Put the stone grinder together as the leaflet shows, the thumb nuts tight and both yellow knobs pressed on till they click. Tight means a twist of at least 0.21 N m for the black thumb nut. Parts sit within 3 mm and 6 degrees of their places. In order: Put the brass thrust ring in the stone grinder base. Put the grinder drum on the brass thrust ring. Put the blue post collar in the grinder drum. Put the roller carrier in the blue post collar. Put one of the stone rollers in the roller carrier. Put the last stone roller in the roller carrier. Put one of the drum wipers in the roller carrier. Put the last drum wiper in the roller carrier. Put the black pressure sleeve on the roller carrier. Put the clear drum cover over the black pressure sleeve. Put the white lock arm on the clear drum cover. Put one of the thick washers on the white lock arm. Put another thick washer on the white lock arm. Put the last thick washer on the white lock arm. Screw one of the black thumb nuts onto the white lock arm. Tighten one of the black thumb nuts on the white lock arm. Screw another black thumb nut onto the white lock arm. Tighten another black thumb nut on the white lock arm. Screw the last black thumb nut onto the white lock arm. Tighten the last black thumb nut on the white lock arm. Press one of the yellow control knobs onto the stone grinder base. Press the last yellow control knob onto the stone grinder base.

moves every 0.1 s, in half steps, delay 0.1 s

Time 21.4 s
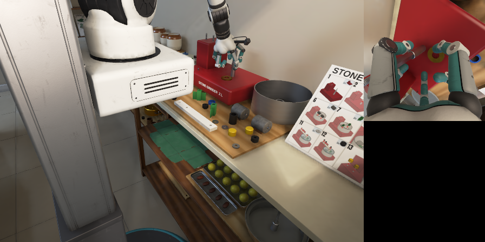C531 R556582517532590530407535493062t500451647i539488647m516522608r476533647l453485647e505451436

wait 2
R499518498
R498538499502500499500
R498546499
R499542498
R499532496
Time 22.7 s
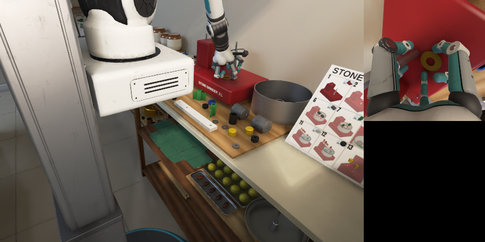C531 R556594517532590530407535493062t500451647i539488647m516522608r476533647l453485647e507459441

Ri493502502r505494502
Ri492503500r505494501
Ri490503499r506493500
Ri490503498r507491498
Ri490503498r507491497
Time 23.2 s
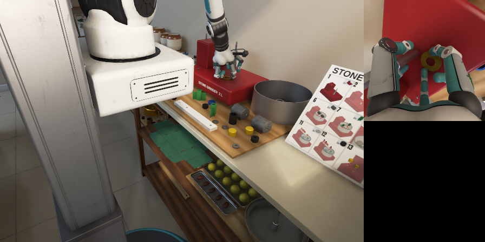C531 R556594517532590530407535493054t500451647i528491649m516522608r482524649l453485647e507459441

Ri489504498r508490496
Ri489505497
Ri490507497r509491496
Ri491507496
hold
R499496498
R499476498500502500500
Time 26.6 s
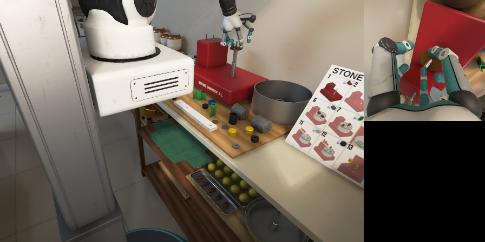C531 R565562525537590524407535511053t500451647i526490651m516522608r483521650l453485647e503448434

R499538496
R499546496
R499548496
R499538498
R499524498
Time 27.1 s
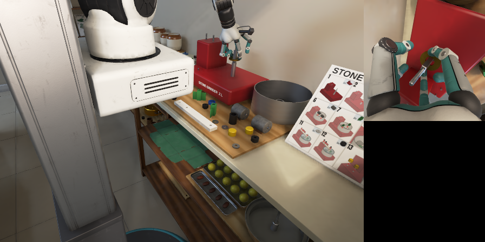C531 R565574525537590524407535512053t500451647i526490651m516522608r483521650l453485647e505454438

R499510496
hold
hold
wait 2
R499506498
R499516496
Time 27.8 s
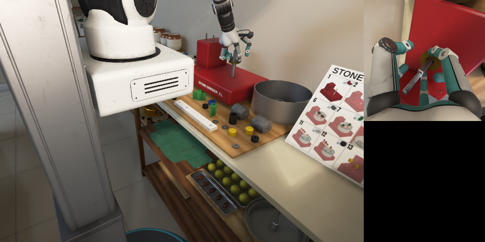C531 R565577525537590524407535512053t500451647i526490651m516522608r483521650l453485647e506456439

R501522496
R501524496
R499534496
R497544497
R499548496
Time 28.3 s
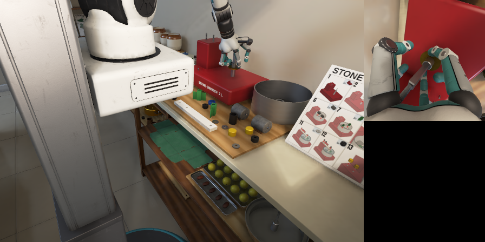C531 R565585525537590524407535511053t500451647i526491651m516522608r483521650l453485647e507460441

R499540498
R499528498
R499518496
R499508496
hold
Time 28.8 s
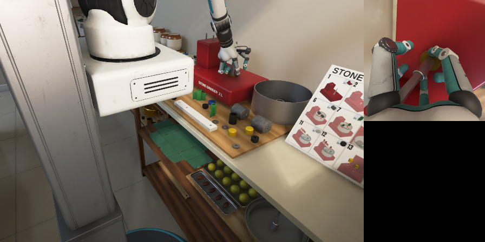C531 R565593525537590524407536511053t500451647i526490651m516522608r483521650l453485647e508466444

hold
hold
R500494494
R500486494
R501486496
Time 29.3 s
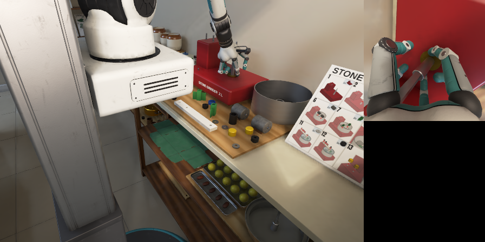C531 R564593525538590524407536511052t500451647i527490651m516522608r483521650l453485647e508466444

hold
hold
hold
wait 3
R499502496
R499508496
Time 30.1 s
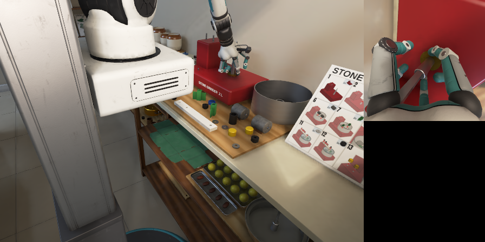C531 R565592525537590524407536512052t500451647i527490651m516522608r483521650l453485647e508465444

R499508496
R499506496
R499506496
hold
hold
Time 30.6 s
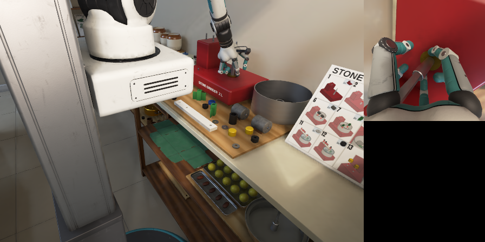C531 R564593525538590524407536512052t500451647i527490651m516522608r483521650l453485647e508466444

hold
R499492496
R499484496
R501486496
hold
hold
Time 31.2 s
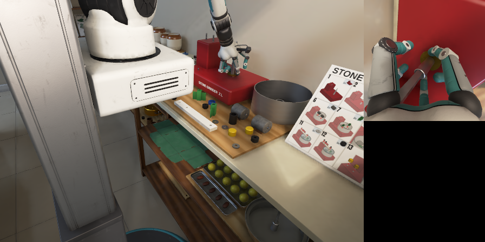C531 R565592525537590524407536512052t500451647i527490651m516522608r483521650l453485647e508465444

hold
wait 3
R497504497
R497510497
hold
hold
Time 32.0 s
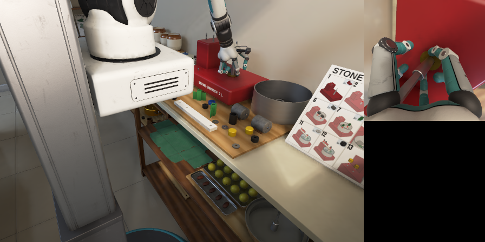C531 R564593525537590524407536511052t500451647i527490651m516522608r483520650l453485647e508466444

R499500496
hold
hold
Ri506498500r495507500
Ri509497500
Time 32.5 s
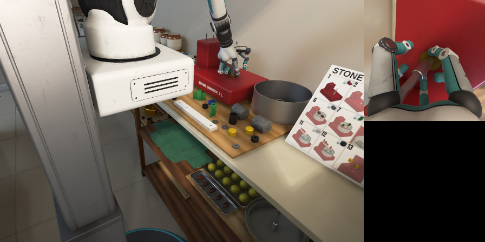C531 R564593525537590524407536511052t500451647i527490651m516522608r483520650l453485647e508466444

Ri510497500r495507500
Ri506498499r497506499
Ri502500498r499503498
Ri500501498r500502498
Ri499501498
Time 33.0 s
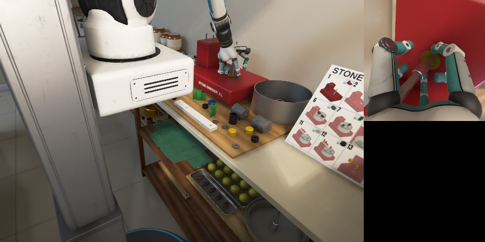C531 R564593525537590524407536511059t500451647i535488649m516522608r478529648l453485647e508466444

Ri500500498r500501499
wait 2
R499482498
R499464498
R499450498
R499450496
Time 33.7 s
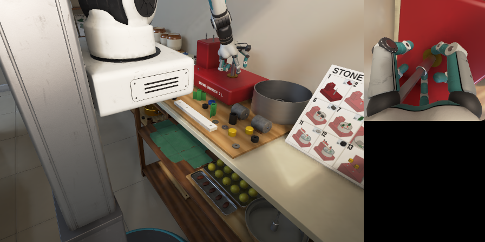C531 R564589525537590524407536511059t500451647i535488647m516522608r478529647l453485647e508464443

R499460498
R499474498
R499486498
hold
hold
